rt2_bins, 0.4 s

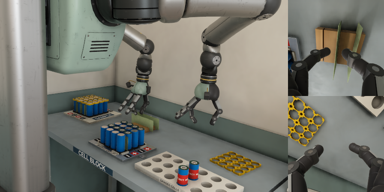R 538 -174 152, -1 0 -100, -56 83 1, 47, tips 0 -33 145, 23 101 131, 0 32 147, -23 100 132. L 593 210 82, -10 0 -99, 99 -4 -10, 20, tips 0 20 145, 23 -103 129, 0 -18 146, -23 -100 131. Base. Camera -434 -713 511, 73 64 -25, 67 -74 5

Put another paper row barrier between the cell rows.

0 128 128 128 128 128 128 161 128 128 128 128 128 128 128 128 128 128 128 128 126 110 122 128 128 128 233 128 125 128 128 128 128 128 131 128 128 129 129 128 128 128
